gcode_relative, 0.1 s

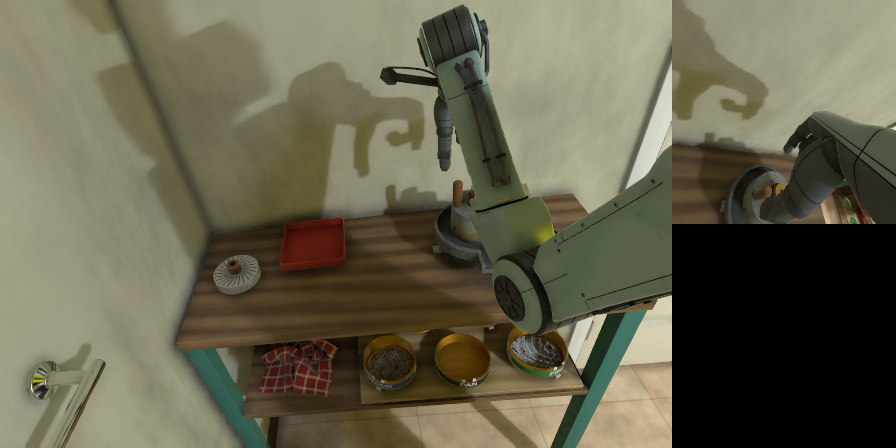R 488 -379 247, 1 1 -100, 16 -99 0, 56, tips 20 3 149, 20 102 150, 8 53 89, -14 48 80. Base. Camera 190 276 647, 55 -56 -62, -78 -61 -14

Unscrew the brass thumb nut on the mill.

G91 G1 X-11.2 Y-3.1 Z-6.8 A0.0 B0.0 C-4.0 S44.1
M100 (thumb) 0.0 3.4 -0.1
M100 (index) -0.5 -1.3 0.0
